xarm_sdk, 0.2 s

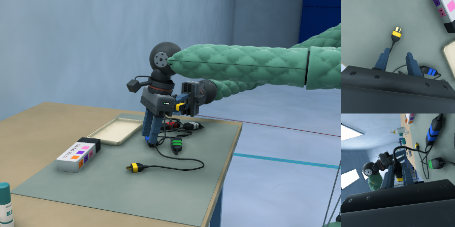R 747 613 118, 19 98 0, 0 0 -100, 19. L 745 838 93, 18 11 -98, 69 -72 4, 41. Camera 370 1745 458, 32 -90 -29, -94 -34 2
right.set_servo_cartesian([746.8, 612.9, 117.7, -90.2, 0.1, -11.1])
right.set_gripper_position(147)
left.set_servo_cartesian([745.2, 837.6, 93.2, 177.6, -12.0, 44.4])
left.set_gripper_position(319)

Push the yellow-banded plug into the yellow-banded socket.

right.set_servo_cartesian([747.0, 613.1, 118.0, -90.1, 0.1, -11.2])
right.set_gripper_position(0)
left.set_servo_cartesian([751.6, 856.3, 78.2, 179.5, -14.2, 36.8])
